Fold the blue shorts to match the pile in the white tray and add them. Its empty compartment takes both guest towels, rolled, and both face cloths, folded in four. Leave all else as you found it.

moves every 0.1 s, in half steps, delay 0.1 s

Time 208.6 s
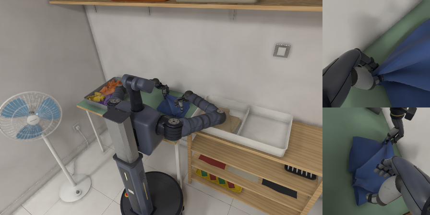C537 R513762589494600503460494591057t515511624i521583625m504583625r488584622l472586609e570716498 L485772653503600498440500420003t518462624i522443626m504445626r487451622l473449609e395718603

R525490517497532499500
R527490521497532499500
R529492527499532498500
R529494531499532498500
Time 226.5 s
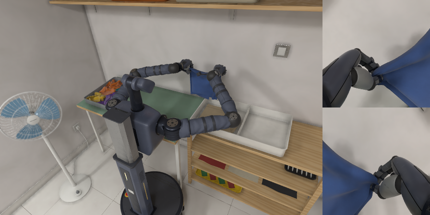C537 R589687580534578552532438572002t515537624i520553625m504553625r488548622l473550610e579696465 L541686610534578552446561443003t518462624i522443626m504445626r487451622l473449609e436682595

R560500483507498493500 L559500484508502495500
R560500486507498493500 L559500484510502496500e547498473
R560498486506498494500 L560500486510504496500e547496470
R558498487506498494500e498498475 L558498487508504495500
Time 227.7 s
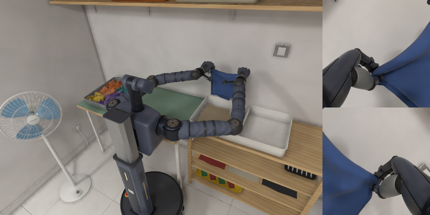C537 R628691576542565563517426565002t515537624i520554625m504553625r488548622l473550610e579700457 L580690606542566562446573459003t518462624i522443626m504445626r487451622l473449609e465686574

R517544504500498496500 L518546505504502500500
R505540504500498496500 L505542504503502501500
R501534502 L500534500
R500518500 L498516501
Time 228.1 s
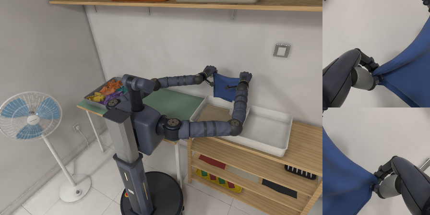C537 R631701577542564564513426565002t515537624i520554625m504553625r488548622l473550610e579703457 L584700607542564564444574462003t518462624i522443626m504445626r487451622l473449609e468692571

hold
hold
L497498499
hold
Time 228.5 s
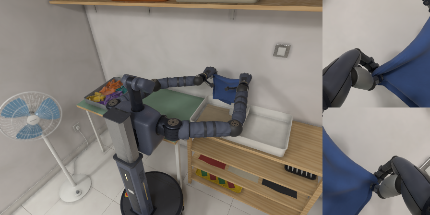C537 R631701577542564564513426565002t515537624i520554625m504553625r488548622l473550610e579703457 L584701607542564564444574462003t518462624i522443626m504445626r487451622l473449609e468693571

hold
hold
hold
R497496499
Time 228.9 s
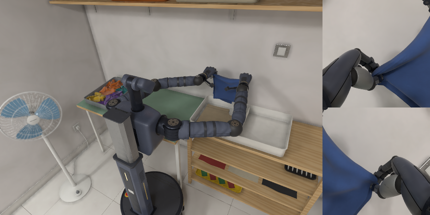C537 R632701577542564564513426565002t515537624i520554625m504553625r488548622l473550610e579703457 L584701607542565564444574462003t518462624i522443626m504445626r487451622l473449609e468693571

hold
hold
hold
hold
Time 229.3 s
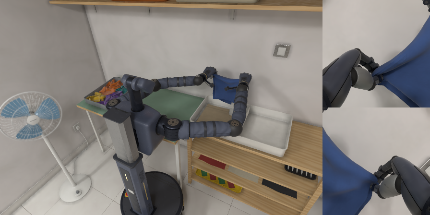C537 R631701577542564564513426565002t515537624i520554625m504553625r488548622l473550610e579703457 L584701607542565564444574462003t518462624i522443626m504445626r487451622l473449609e468693571

hold
hold
hold
hold
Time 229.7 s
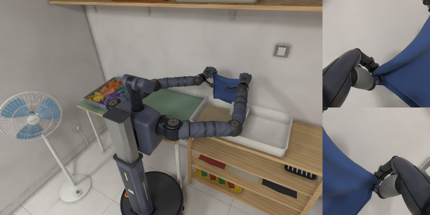C537 R631701577542564564513426565002t515537624i520554625m504553625r488548622l473550609e579703457 L584701607542565564444574462003t518462624i522443626m504445626r487451622l473449609e468693571

hold
hold
hold
hold
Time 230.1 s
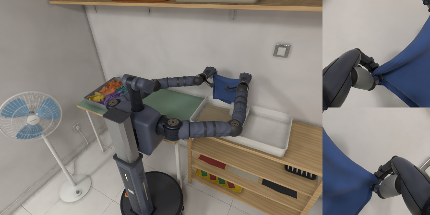C537 R631701577542564564513426565002t515537624i520554625m504553625r488548622l473550610e579703457 L584701607542565564444574462003t518462624i522443626m504445626r487451622l473449609e468693571

hold
hold
hold
hold
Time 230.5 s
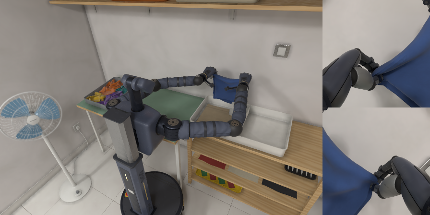C537 R631701577542564564513426565002t515537624i520554625m504553625r488548622l473550609e579703457 L584701607542565564444574462003t518462624i522443626m504445626r487451622l473449609e468693571

hold
hold
hold
hold
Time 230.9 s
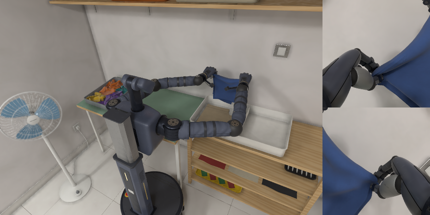C537 R631701577542564564513426565002t515537624i520554625m504553625r488548622l473550609e579703457 L584701607542565564444574462003t518462624i522443626m504445626r487451622l473449609e468693571

hold
hold
hold
hold
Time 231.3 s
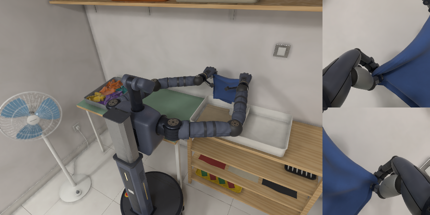C537 R631701577542564564513426565002t515537624i520554625m504553625r488548622l473550610e579703457 L584701607542565564444574462003t518462624i522443626m504445626r487451622l473449609e468693571

hold
hold
hold
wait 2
R494506502 L493504504
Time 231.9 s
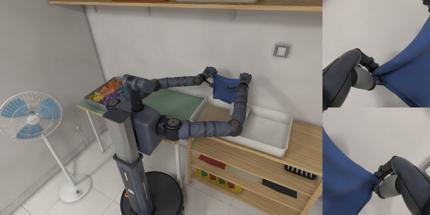C537 R631701577542564564513426565002t515537624i520554625m504553625r488548622l473550610e579703457 L584701607542565564444574462003t518462624i522443626m504445626r487451622l473449609e468693571

R489514505 L488514507
R489524505497498499500 L488526507
R491530501 L490532504
R494536494498500501500 L492536498
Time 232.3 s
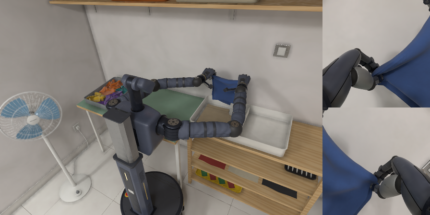C537 R629706578542565564512426567002t515537624i520554625m504553625r488548622l473550610e579705457 L582706608543565563444574462003t518462624i522443626m504445626r487451622l473449609e466695574

R494538490498500501500 L492536491499500503500
R490536488497500502500 L491536486498502504500e494506509
R488532484494500502500 L489532483496502505500e494504509
R487528480494498502500 L485528481496500505500
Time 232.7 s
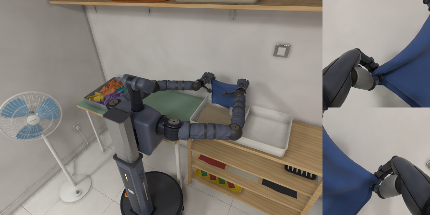C537 R628713576541566562514428568002t515537624i520554625m504553625r488548622l473550610e579708455 L581713606542566563442572462003t518462624i522443626m504445626r487451622l473449609e465697576

R485526476494498502500 L483528477494500506500
R485526476492498503500 L485526476494502506500
R485528476492498503500 L485528476496502505500
R483526477495498503500 L485528476496502505500
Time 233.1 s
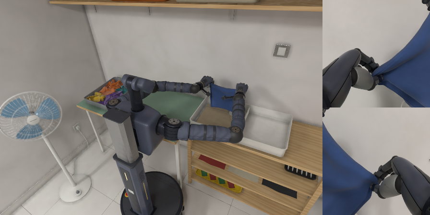C537 R625720571539570559514432572002t515537624i520554625m504553625r488548622l473550609e578708450 L577720601540570559439569460003t518462624i522443626m504445626r487451622l473449609e464699578

R484526475493498504500 L485526476494502506500
R484526475492498503500 L485524476494502506500
R485526476492498503500 L484526475494502506500e491524508
R485528476492496503500 L485526476494502506500e494526506
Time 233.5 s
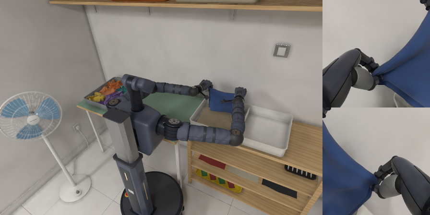C537 R622727565537574556514436576002t515537624i520554625m504553625r488548622l473550609e577708443 L574727595537574556436564458003t519462624i522443626m504445626r487451622l473449609e461704580

R485526476492496503500 L486526478494502506500
R484526475494498502500 L485526476496502505500
R484526475494498502500 L484526475496502505500
R484524475492498503500 L484526475494502506500
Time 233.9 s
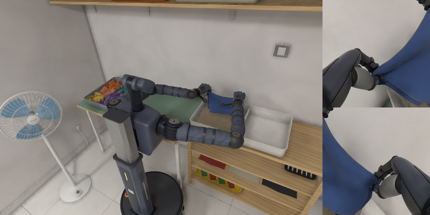C537 R619732560535577553514440579002t515537624i520554625m504553625r488548622l473550609e576708439 L571732591535577553433560457003t519462624i522443626m504445626r487451622l473449609e460706581

R485526476492498503500 L484526475494502506500
R485528476492498503500 L485526476494504506500
R484526475492498503500 L485526476494502506500
R484526475492496503500 L485526476494502506500
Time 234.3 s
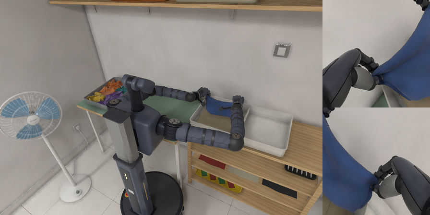C537 R615739554532581549513445583002t515537624i520554625m504553625r488548622l473550609e575707434 L567739585532581549429555456003t519462624i522443626m504445626r487451622l473449609e459710582

R485526476492496503500 L486526474494504506500
R487526475492498503500 L485526476494504506500e495506503
R485526476492498503500 L485526476494502506500e498504501
R485528476493496504500 L485526476494502506500e498506501
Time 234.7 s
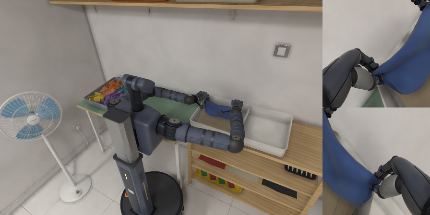C537 R613744549530584545513450585002t515537624i520554625m504553625r488548622l473550610e574706431 L565744580530584545426551455003t519462624i522443626m504445626r487451622l473449609e458711583

R485528476493496504500 L486528474494504506500
R487526475492498503500 L485526476494504506500
R484526475492498503500 L485526476494502506500
R484524475492496503500 L485524476494502506500
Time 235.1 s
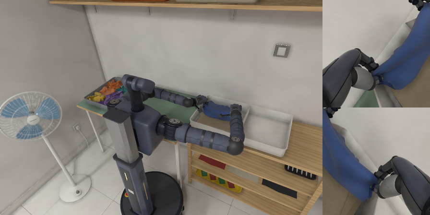C537 R609750543527587541512455588002t515537624i520554625m504553625r488548622l473550609e572705428 L561750574528587541423546455003t519462624i522443626m504445626r487451622l473449609e458714583

R484526475492496503500 L486526474494504506500e496524498
R485526476492498503500m500496499 L485526476494502506500e495534496
R485524476492498505500 L485526476494502506500e497532495
R484524475492498505500 L486524474493502507500
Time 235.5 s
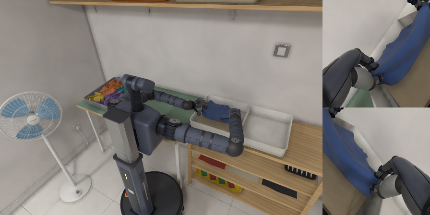C537 R606756538525590537511460591002t515537624i520554625m504553625r488548622l473550609e571705424 L558756569524590537421540454003t519462624i522443626m504445626r487451622l473449609e457719582

R485524476492498505500t501514495i500492497r500499500 L485522476492502505500
R490520480493498504500 L488518481493502504500
R491512486495498503500 L491514486
R495506492 L495506492497500502500t498485495
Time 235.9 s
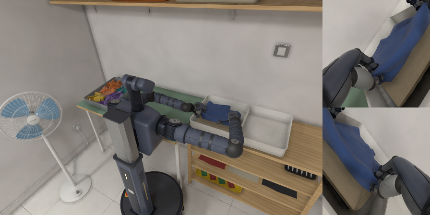C537 R603761533520593532511466593002t515537624i521554625m504552625r488547622l473550610e569704422 L555761564521592532418535454003t519462624i521443626m504445626r487451622l473449609e456723582

hold
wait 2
Li499512496
L500500500
R496500498496500500500 L498502497498500501500
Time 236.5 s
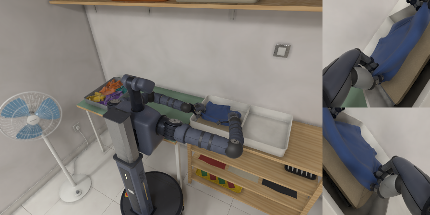C537 R603761532520593531511466593002t515537624i521554625m504552625r488547622l473550609e569704421 L555761564521593531418534453003t519462624i521443626m504445626r487451622l473449609e456723581

R494502494492500503500 L496504490493500504500m500505498
R493504493490502506500 L494504487490500506500
R491506489488502507500 L491506486489502509500
R490506488486500509500 L491506486488502510500l500501500
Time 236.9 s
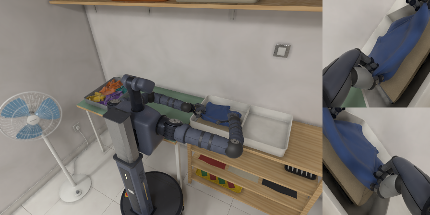C537 R602762531518595527512471595002t515537624i521554625m504552625r488547622l473550610e569704422 L554762562518595527418530452003t519462624i521443626m504446626r487451622l473449609e457724581

R490506488486500509500 L491506486486500509500
R491506486486500509500 L492508484486500509500t498484494
R491506486486500509500 L492508484486500509500
R495504489488500507500 L494504490488500507500
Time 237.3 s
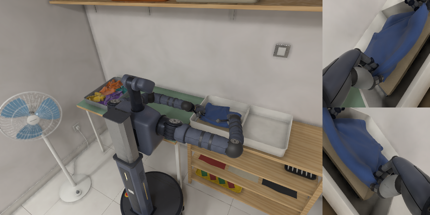C537 R600764528512598517514481597002t515537624i521554625m504552625r488547622l473550609e569704422 L552764559512598518416519450003t519462624i521443626m504446625r487451622l473450609e457724581

R496504493492500505500 L496504493492500505500
hold
R499500498
L499498498
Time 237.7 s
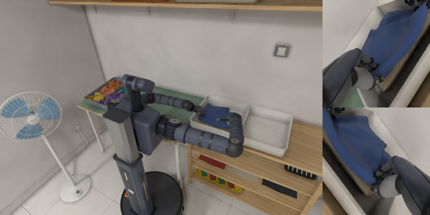C537 R599765527508599511515488598002t515537624i521554625m504552625r488547622l473550609e570704423 L551765557508599512415513449003t519463624i521443626m504446625r487451622l473450609e457725580

hold
hold
R499498498t501507497i500497498m500502499r499506500l499505501 Lt498491497i499506498m500500499r500495500l499495501
R499496498t500496500i500508500m500511500r499513501l498511501 L499498498t497504499i500495499m500491500r500490500l498487501
R500496500501500502500t500488501i500515500m500513500r499521500l499519500 L499496498t496513500i500488499m500487500r499477501l499480500
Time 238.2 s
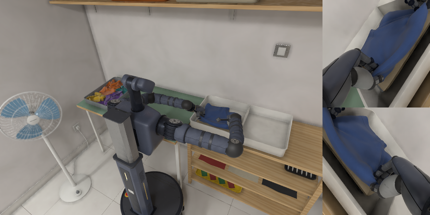C537 R599765526508599511515488598004t515537623i521556625m504556625r487553622l472555610e570704423 L551765557508599512415513449006t518463624i521441626m504444625r487446622l471445610e457725580

R500496500t500486501i500515500m500515500r500518500l500518499 Lt496514500i500488499m500485500r500483500l500485499e499492503
Ri500510500m500509500r501511499l501510499 Lt498512500i500490499m500491500r501490499l501492499
Rt500496500i500503500l501505499 L499498503t499504500i500497500m500496500l501495499
Ll501497500
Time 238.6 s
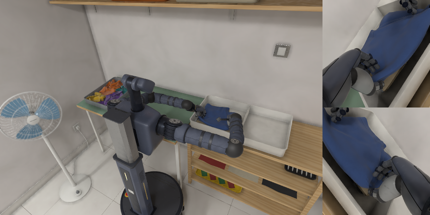C537 R599764526508599512515487598032t515524624i521570625m504570625r487570622l472571609e570704423 L551764557508599512415513449033t515477624i521429625m504430625r488430622l472430609e457724581

Lt500499500
hold
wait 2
R501482502 L500484500e502478506
R503464505 L501466502e504458510
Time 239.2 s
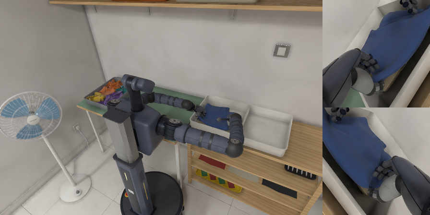C537 R599764526507599511515488598032t515524624i521570625m504570625r488571621l472572609e570704423 L551764557508599512415513449032t515477624i521430625m504430625r488430622l472428609e457724581

R503450505 L503448505497500499500e505454508
R503442505 L504440510e504446510
R503440505500502500500 L501438516e500438512
R502442503500504500500 L496440524e494446513
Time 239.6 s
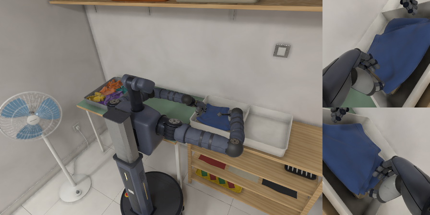C537 R600753527508599512515487598032t515524624i521570625m504570625r488571621l472572609e570703422 L552753558508599511415513449032t515477624i521430625m504430625r488430622l472428609e458714583

R500446500500506500500 L486444535e482442521
R500450500501508502500e500498500 L477446543e471444525
R500454500501508502500e500498500 L469452545e463460528
R500458500500508500500 L463464542
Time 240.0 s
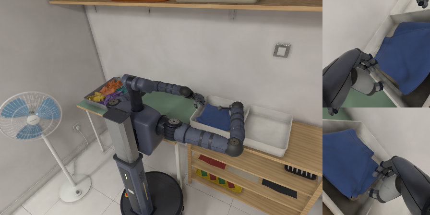C537 R600741528508599512520487597032t515524624i521570625m504570625r488571621l472572609e570702422 L549741566508599511415513449032t515476624i521430625m504430625r488430622l472428609e454702587

R498464501500508500500 L460476537500498500500
R497470502499506503500 L456484532498496501500
R492472503499506503500 L455488531
R488474500498506501500 L455490531499498503500
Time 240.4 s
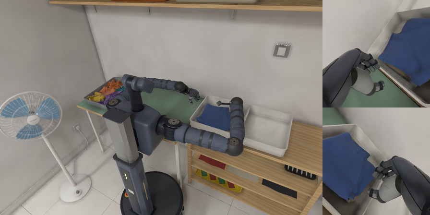C537 R599733528507599511526487596032t515524624i521570625m504570625r488571621l472572609e570702423 L539735575508599510416512447032t515476624i521430625m504430625r488430622l472428609e442699595

R482472502498506501500 L454492532498496501500
R479472504498506501500 L450492534498496501500
R476476503498506501500 L448494533497496502500
R474478504498506501500 L446494534
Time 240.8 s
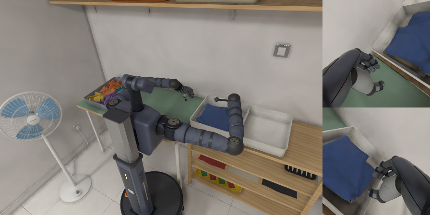C537 R596728528507599510530488595032t515524624i521570625m504570625r488571621l472572609e570701424 L529734581507599510417511445032t515476624i521430625m504430625r488430622l472428609e435699598

R470480505499506503500 L445494537498498501500
R466482502499506503500 L444494538498496501500
R463484505498506501500 L440494540
R460486504498506501500 L438496541498498501500
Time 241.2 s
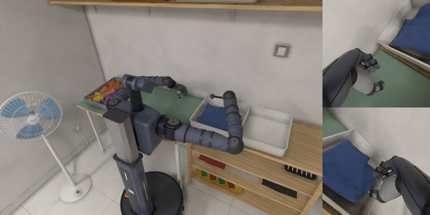C537 R589724529506599509534490593032t515524624i521570625m504570625r488571621l472572609e571701425 L517733589506599508418510443032t515476624i521430625m504430625r488430622l472428609e422700603

R458490505498506501500 L437498542497496502500
R457492506499506503500 L437500539
R465496505 L449498532498498501500
R475498502498504501500 L466498524
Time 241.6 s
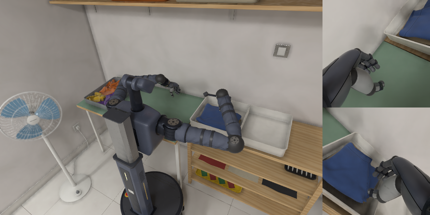C537 R580722530505600508539490592032t515524624i521570625m504570625r488571621l472572609e572701427 L504732597505600507420508441032t515476624i521430625m504430625r488430622l472428609e407701605

R488500500 L483500511
L495500503
hold
hold
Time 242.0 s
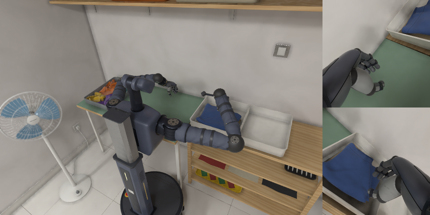C537 R578722530505600507540491591032t515524624i521570625m504570625r488571621l472572609e572701428 L501732600505600507420508441032t515476624i521430625m504430625r488430622l472428609e402702605

L500500500
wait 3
R498500501
hold
hold
R500500500
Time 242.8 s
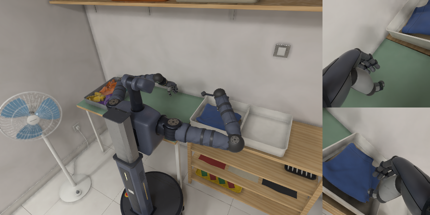C537 R578722530505600507540491591032t515524624i521570625m504570625r488571621l472572609e572701428 L501732600505600507420508441032t515476624i521430625m504430625r488430622l472428609e402702605

E508498
E532494
E565488
R500500500 E596483
E613479
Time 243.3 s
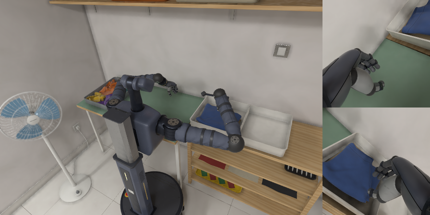C537 R578722530505600507540491591032t515524624i521570625m504570625r488571621l472572609e572701428 L501732600505600507420508441032t515476624i521430625m504430625r488430622l472428609e402702605

E610480
E589484
E554490
hold
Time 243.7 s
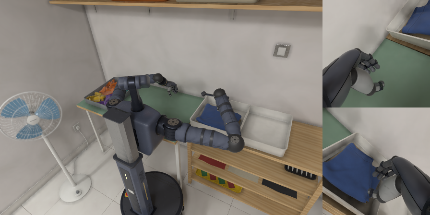C537 R578722530505600507540491591032t515524624i521570625m504570625r488571621l472572609e572701428 L501732600505600507420508441032t515476624i521430625m504430625r488430622l472428609e402702605

hold
hold
hold
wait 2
R491500509500498500500 L482496516500496500500t500506500i500495500m500495500r500494500l500494500
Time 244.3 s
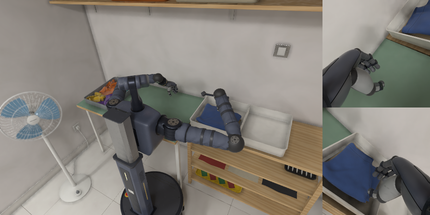C537 R578722530505600507540491591032t515524624i521570625m504570625r488571621l472572609e572701428 L501732600505600507420508441032t515476624i521430625m504430625r488430622l472428609e402702605

R480500520500496502500 L464494535500492500500t500508500i500492500m500492500r500492500l500492500
R467498533498494502500e506500517 L443492551500488500500e440492496
R460498538496492502500 L430490561500486498500i500497500m500497500
R460498540496492502500 L423486565500486498500
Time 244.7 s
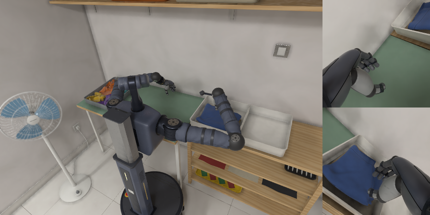C537 R574722534504600507537492592032t515524624i521570625m504570625r488571621l472572609e574701432 L494731606505600507423508437045t515483624i521423625m504423625r488423622l472420609e395701605

R460500538496494502500 L424490561498486500500
R462500536498494502500 L424490559498486500500
R462500536498492502500 L422490559500486500500
R460498534496492502500 L420492558500486500500e436498476
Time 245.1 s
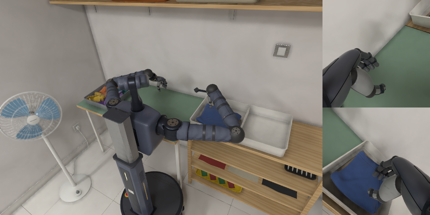C537 R565722543502600504533495594032t515524624i521570625m504570625r488571621l472572609e577700443 L477729620505600507430508429047t515484624i521422625m504422625r488422622l472420609e379702602

R461498532496492502500 L420494556500486500500e440496474
R463500531498494502500 L420496554500486498500e439496470
R465500529498494502500 L420496554500484498500
R465498527498492502500 L420496554500484500500
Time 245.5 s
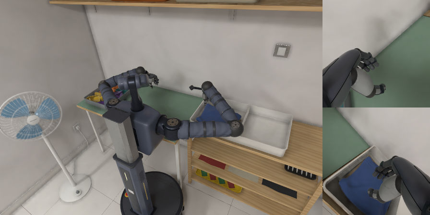C537 R556722551501600502527498596032t515524624i521570625m504570625r488571621l472572609e579700457 L458727634505600507439509421047t515484624i521422625m504422625r488422622l472420609e362701595

R463498525498492502500 L418498552500486502500
R464500523498494500500e501488532 L417500550502486502500
R464500523500494500500e499490534 L417500548504484502500
R464500521500494500500 L417500544504484502500
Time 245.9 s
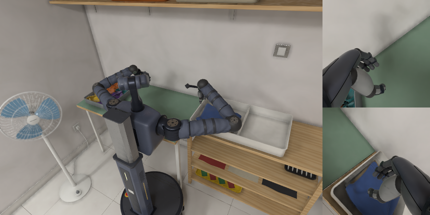C537 R549722555500600500522500598032t515524624i521570625m504570625r488571621l472572609e579698463 L442727644504600508447509415047t515484624i521422625m504422625r488422622l472420609e355701590

R466500519500494500500 L415502544504484504500
R466500519500494500500 L413502542504484504500
R466500517500494500500 L412504538504484504500
R466500517500494500500 L410504535506484503500
